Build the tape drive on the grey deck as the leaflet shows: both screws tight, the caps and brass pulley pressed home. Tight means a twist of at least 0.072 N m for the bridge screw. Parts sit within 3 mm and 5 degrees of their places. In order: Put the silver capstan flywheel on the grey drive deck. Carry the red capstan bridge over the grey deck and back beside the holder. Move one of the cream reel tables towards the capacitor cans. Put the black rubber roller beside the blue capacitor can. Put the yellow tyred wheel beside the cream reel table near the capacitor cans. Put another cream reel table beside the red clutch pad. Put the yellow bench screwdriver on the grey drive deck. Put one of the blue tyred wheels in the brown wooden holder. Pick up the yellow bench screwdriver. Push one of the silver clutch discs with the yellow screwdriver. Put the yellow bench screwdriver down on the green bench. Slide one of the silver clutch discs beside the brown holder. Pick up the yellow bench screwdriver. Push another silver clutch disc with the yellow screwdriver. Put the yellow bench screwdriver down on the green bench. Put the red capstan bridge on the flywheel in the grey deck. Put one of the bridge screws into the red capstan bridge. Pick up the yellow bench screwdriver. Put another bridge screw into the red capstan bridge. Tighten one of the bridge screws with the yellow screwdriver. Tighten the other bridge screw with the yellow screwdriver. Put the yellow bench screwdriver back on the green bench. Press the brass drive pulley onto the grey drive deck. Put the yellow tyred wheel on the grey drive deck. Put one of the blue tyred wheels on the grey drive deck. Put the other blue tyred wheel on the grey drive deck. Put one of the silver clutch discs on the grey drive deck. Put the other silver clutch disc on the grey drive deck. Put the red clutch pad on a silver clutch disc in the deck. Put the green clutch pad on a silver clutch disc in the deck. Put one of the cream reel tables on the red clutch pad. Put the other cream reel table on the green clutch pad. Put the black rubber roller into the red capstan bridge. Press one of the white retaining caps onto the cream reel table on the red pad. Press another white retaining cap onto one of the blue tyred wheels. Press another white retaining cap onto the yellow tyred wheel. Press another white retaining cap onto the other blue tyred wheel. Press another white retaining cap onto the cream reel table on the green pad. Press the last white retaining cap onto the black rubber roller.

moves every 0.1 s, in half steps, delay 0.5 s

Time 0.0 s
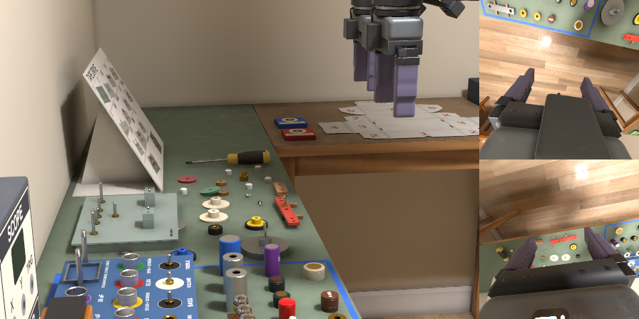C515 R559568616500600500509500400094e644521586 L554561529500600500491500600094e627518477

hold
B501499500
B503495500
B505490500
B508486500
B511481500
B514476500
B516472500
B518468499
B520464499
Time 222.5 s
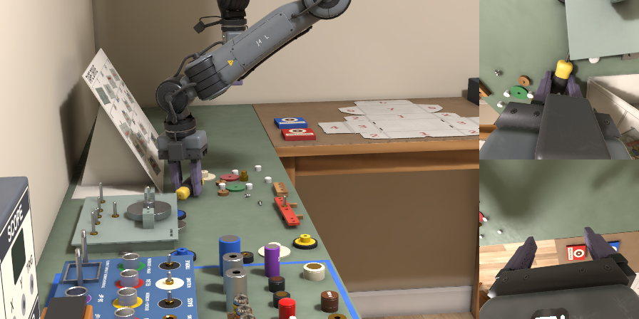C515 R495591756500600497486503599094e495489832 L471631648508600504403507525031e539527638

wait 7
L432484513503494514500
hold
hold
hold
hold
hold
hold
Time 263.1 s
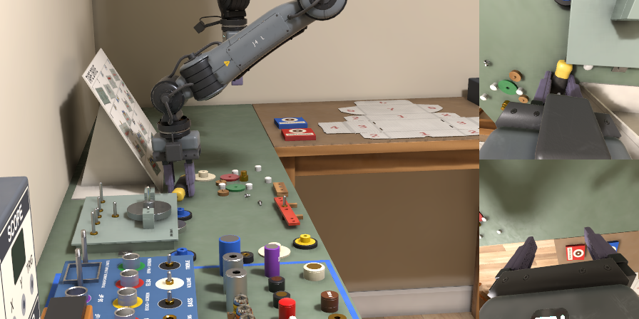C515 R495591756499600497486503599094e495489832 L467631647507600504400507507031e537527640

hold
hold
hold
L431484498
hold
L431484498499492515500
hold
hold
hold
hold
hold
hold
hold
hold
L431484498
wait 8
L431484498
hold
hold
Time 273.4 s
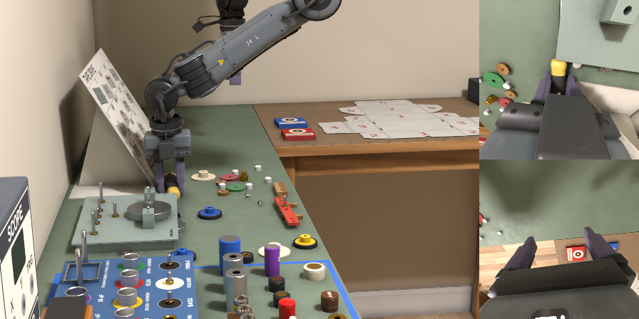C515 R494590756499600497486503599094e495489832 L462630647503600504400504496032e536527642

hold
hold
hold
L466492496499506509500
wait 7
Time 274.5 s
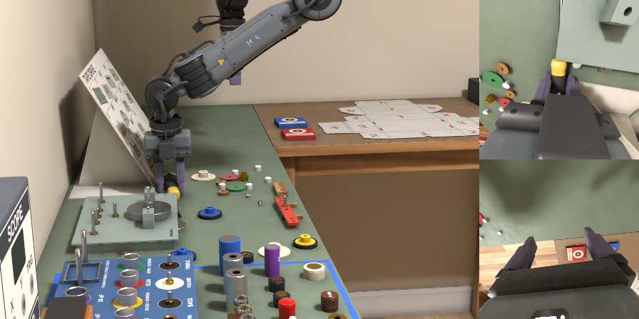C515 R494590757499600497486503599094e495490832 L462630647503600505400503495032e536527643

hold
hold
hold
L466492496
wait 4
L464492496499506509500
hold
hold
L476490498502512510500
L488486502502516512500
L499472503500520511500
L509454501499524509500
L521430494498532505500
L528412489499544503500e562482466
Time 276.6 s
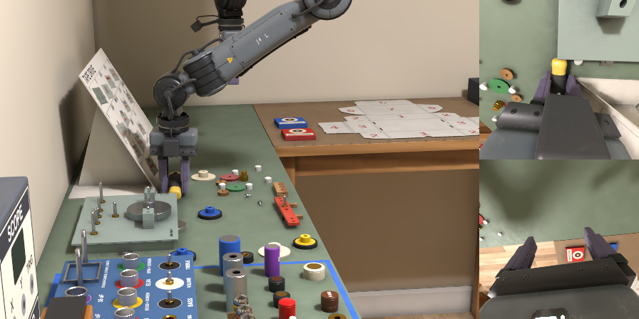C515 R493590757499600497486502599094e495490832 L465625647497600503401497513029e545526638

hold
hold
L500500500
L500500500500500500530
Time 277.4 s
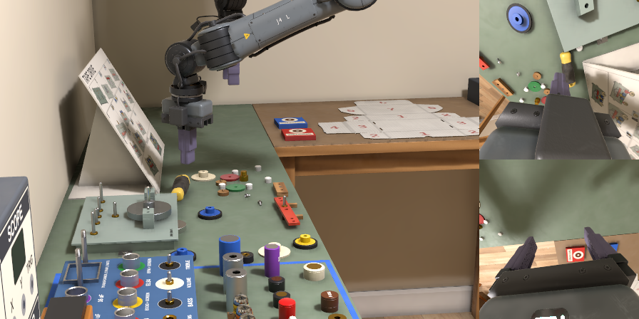C515 R493590756499600497486503599094e495490832 L471612644498600503411497545000e554522632

L534514421
L534512425499498498500
L529512436497496499500e508494486
L523512448497498499500
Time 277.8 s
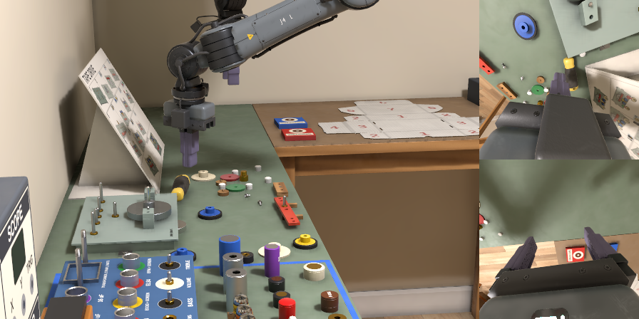C515 R493590756499600497486503599094e495490832 L474614637498600502410497544013e557522632

L514512465
L507512485499500498500
L501510497
L498504501
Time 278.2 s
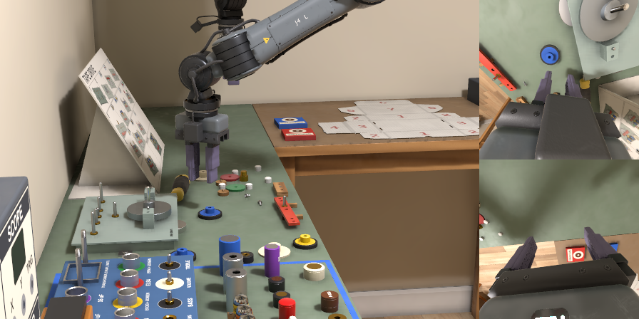C515 R493590756499600497486503599094e495489832 L481617620499600501409499543030e559520631

hold
hold
hold
hold
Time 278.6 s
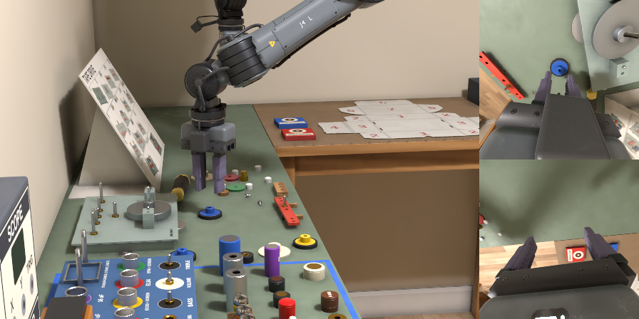C515 R493590756499600497486503599094e495489832 L483619615500600500409500542030e559520629

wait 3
L501522502
L502542499
L501542497
L499532498
L500522500
L501514502
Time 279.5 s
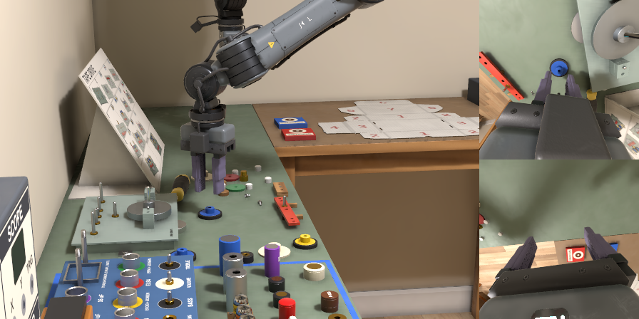C515 R493590756499600497486503599094e495489832 L483619615500600500409500542030e559520629

L500508500
hold
hold
L500498500500500500470
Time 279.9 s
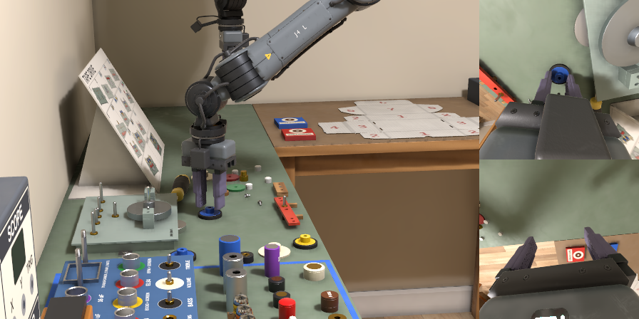C515 R493590756499600497486503599094e495489832 L483628615500600500409500542030e555521627

hold
hold
hold
hold
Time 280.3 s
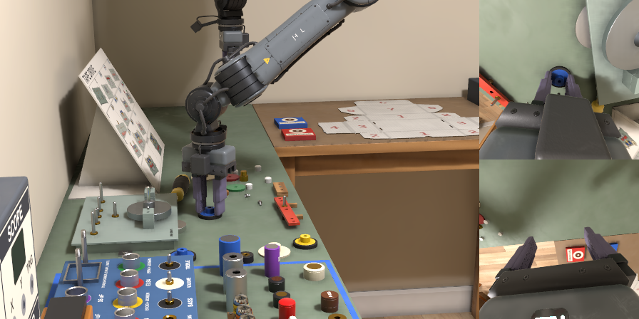C515 R493590756499600497486503599094e495489832 L483630615500600500409500543030e554522626

hold
hold
hold
L510486515500498500500
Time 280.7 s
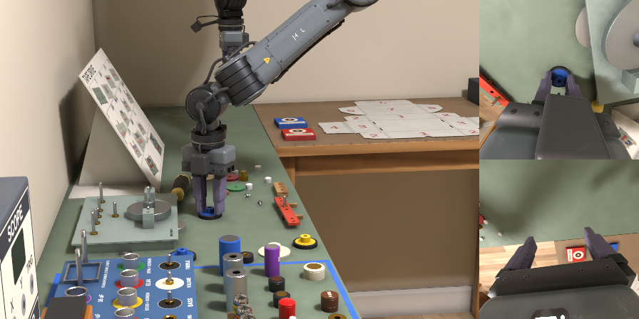C515 R493590756499600497486503599094e495489832 L483630615500600500410500543019e554522626

L525472533500494500500
L545476556500492500500
L555488573500490500500
L561492582500488500500e555474511
L561492582500488500500
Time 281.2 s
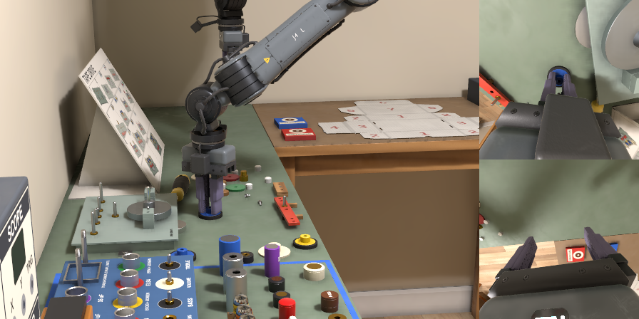C515 R493590756499600497486503599094e495489832 L484628616500600500409500542016e556521627

L559492576500488500500
L553496572500490500500
L541508557500492500500
L529520538500494500500
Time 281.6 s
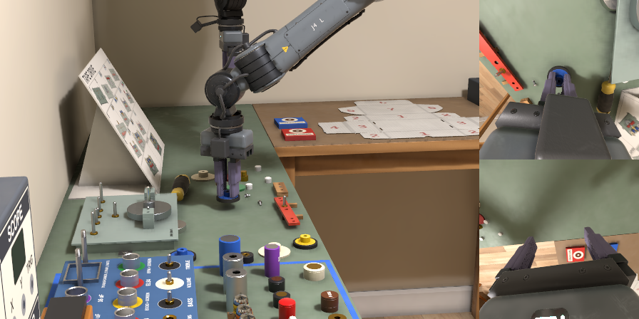C515 R493590756499600497486503599094e495489832 L494625629500600500407500536016e565518631

L514522520
L503518507
L500514500
L499512498
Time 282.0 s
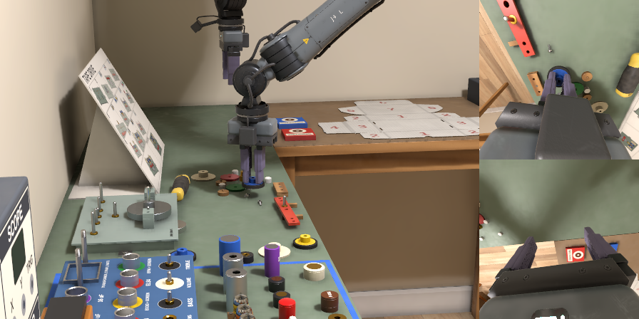C515 R493590756499600497486502599094e495490832 L506624646500600500404500528016e575512633

L500508500
L500504500
hold
hold
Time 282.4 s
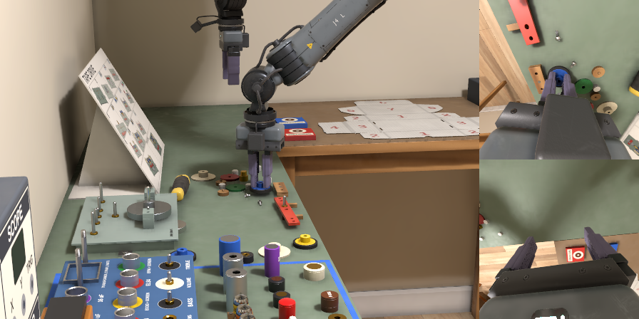C515 R493590756499600497486502599094e495490832 L509629649500600500403500526016e574513635

hold
L500500500500500500510
hold
hold
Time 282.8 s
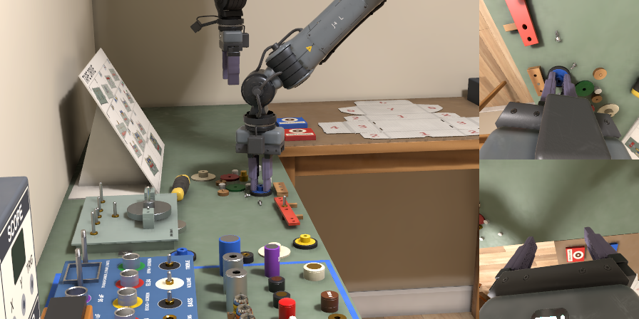C515 R493590756499600497486503599094e495490832 L509630649500600500403500526016e574513635

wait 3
L496484500
L489456500500498500500
L467446497500494500526
L430458496500492500500e476516505
L401470497500488500500e449534511
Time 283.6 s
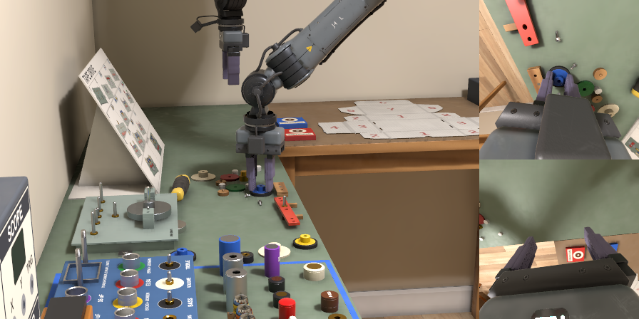C515 R493590756499600497486503599094e495490832 L509630649500600500403500526026e574513635

L392478498500486500500
L397482498500488500500
L401482497500488500500
L409486498500488500500
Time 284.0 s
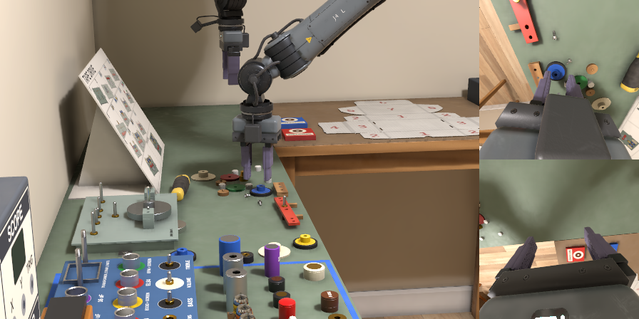C515 R493590756499600497486503599094e495490832 L504621649500600500403500523048e574513635

L426494498500490500500
L452504499500494500500
L478512500
L494514500
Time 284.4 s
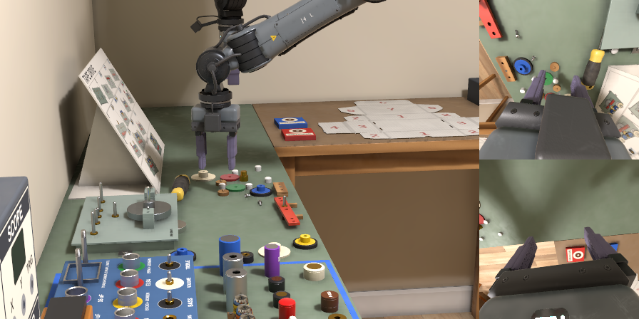C515 R493590756499600497486502599094e495490832 L483617649500600500401500515052e563520639

L500508500
hold
hold
hold
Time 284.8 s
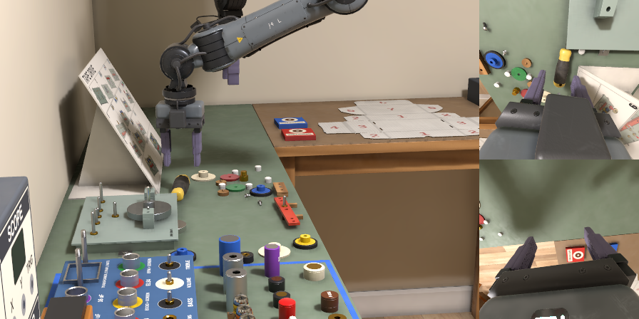C515 R493590756499600497486502599094e495490832 L467615648500600500400500508052e550524642

hold
L498518501500498500494
L497538499
L497548499
L500548500e477506496
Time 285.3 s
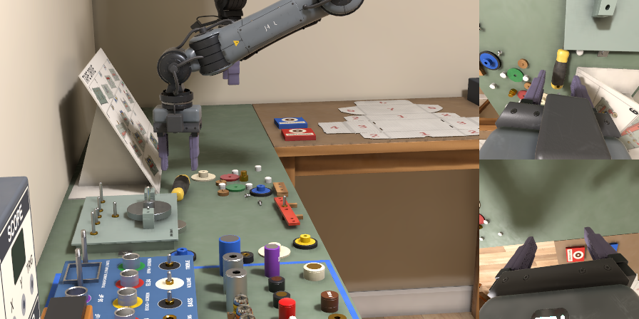C515 R493590756499600497486503599094e495490832 L466617648500600500400500508052e548525642

L498538501
L499526498
L500516500
L503510501
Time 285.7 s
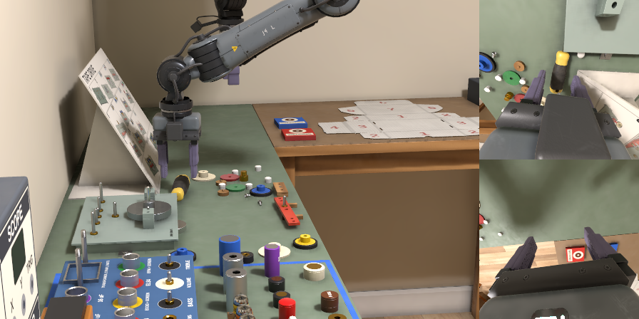C515 R493590756499600497486502599094e495490832 L466623648500600500400500507052e546525643

L500506500
hold
hold
L500500500500500500460
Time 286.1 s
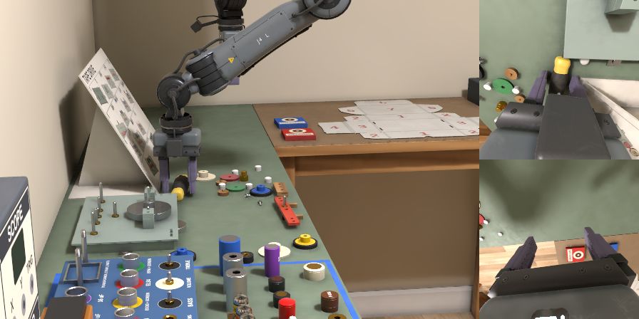C515 R493590756499600497486503599094e495490832 L466631648500600500400500507046e542526643

L500500500500500500460
L500500500500500500460
hold
hold
L500500500500500500460
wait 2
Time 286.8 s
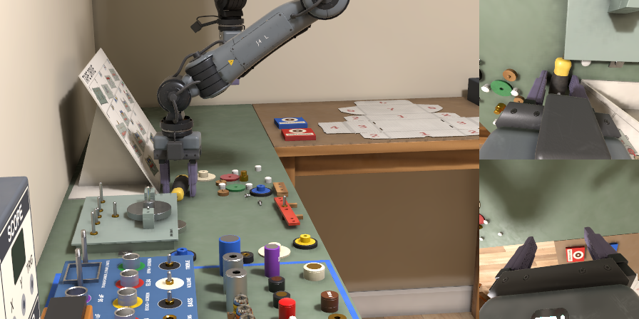C515 R493590756499600497486503599094e495490832 L466632648500600500400500507046e541527643

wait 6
L514500503500502500500
L528500507500506500500
L535500508500506500500
L533498509500506500500
L531498508500506500500
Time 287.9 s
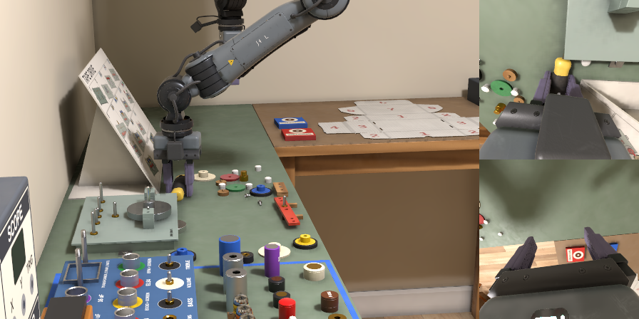C515 R493590756499600497486503599094e495490832 L466632648500600500400500507033e541527643

L527494505500506500500
L522476496502510499500
L518456487506518500500
L533458468512538498500
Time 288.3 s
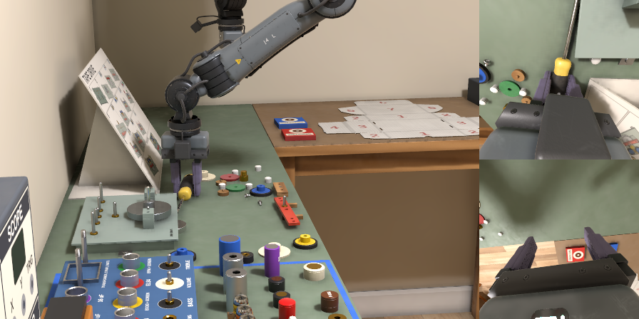C515 R493590756499600497486503599094e495490832 L472632650500600500401500510033e547525642

L551470453519558493500
L560474443522566490500e515494507
L562474444519566489500e498500507
L559476446516560485500
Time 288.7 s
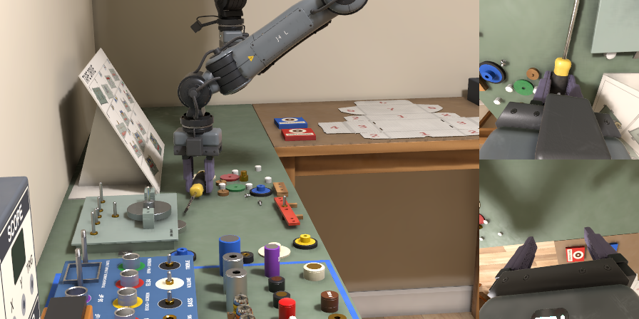C515 R493590756499600497486503599094e495490832 L477628650500600502402500518033e554523641

L551482453513554484500
L539492462510542488500
L530504472507530491500
L516512485504518494500
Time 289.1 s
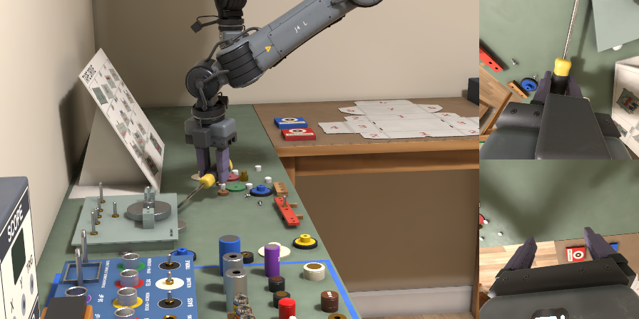C515 R493590756499600497486503599094e495490832 L487621641507599512415500552033e559521642

L505516496
L498512501
hold
L500500500
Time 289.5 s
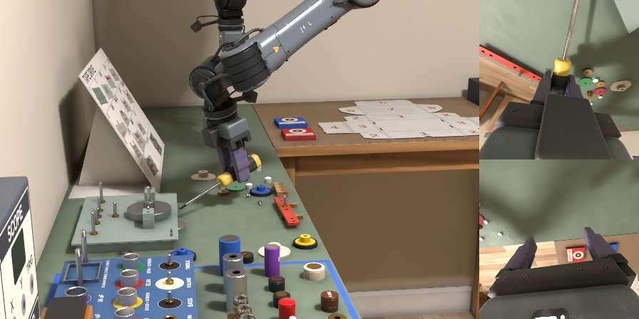C515 R493590756499600497486503599094e495490832 L498617630523596516443500582033e555523643

hold
hold
hold
L486500492498500501500
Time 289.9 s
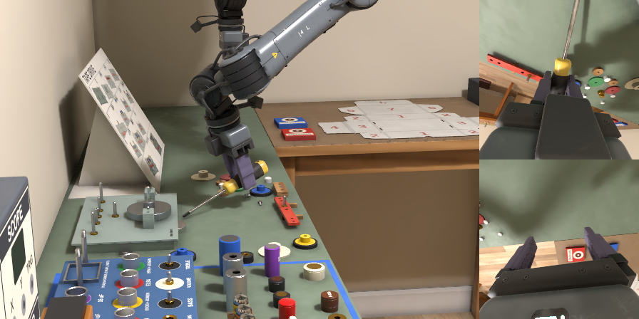C515 R493590756499600497486503599094e495490832 L500620628527595516449500586033e554523639

L475502486
L475508486496500506500
L484514491493500511500
L491516493494500513500
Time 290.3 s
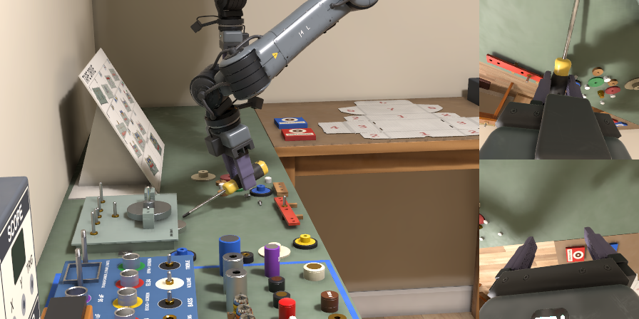C515 R493590756499600497486503599094e495490832 L500620628526595516449500586033e554523639

L489516493492500514500
L487518494492500514500
L489518493492500514500
L492518495492500514500
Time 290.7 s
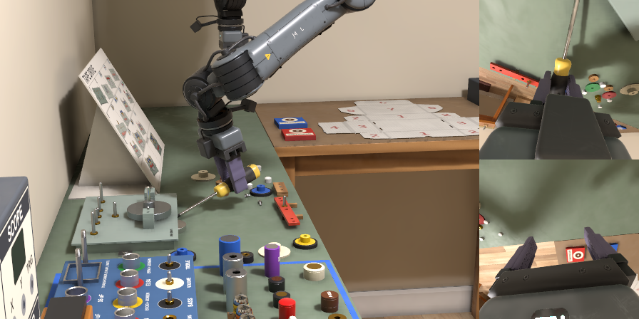C515 R492590756499600497486503599094e495490832 L496622626524596514449500586033e552524637

L492518495492500514500
L492518495492500514500
L492516495492500514500
L497512493495498508500
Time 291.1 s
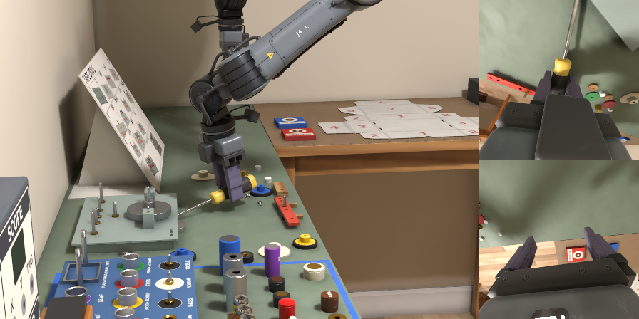C515 R493590756499600497486503599094e495490832 L493626624513599507449500586033e557521627

L499506492498494505500
L489502500499482503500
L480500510500470500500
L473500512500464500500e485512527
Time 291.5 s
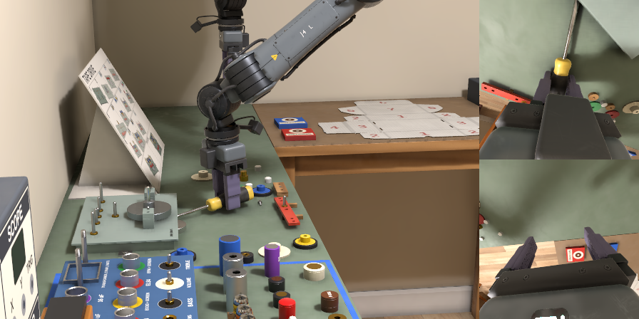C515 R493590756499600497486503599094e495490832 L492630623504600502449500586033e559519623

L474500510498464501500
L475498507498464501500
L474498510500464500500
L471500507500464500500
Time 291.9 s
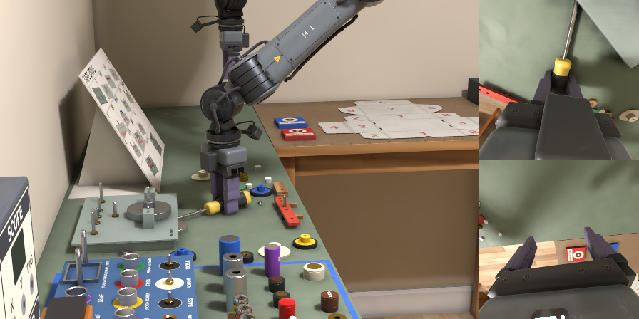C515 R493590756499600497486503599094e495490832 L489631623501600501438500579033e559520625

L471500502500464500500
L474500499500466500500
L480500497500466500500
L491498493500468500500
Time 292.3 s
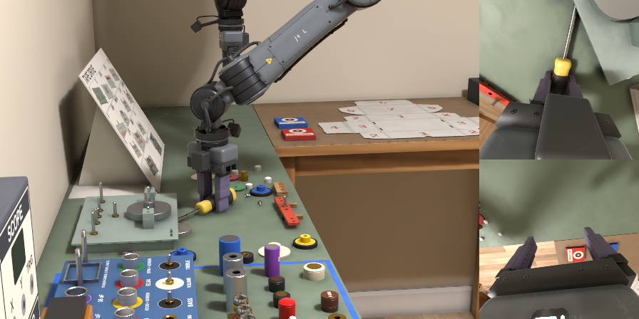C515 R493590756499600497486502599094e495490832 L483631625500600500419500558033e555522632

L504498488500474500500
L518500487498484501500
L525500488
L521500492
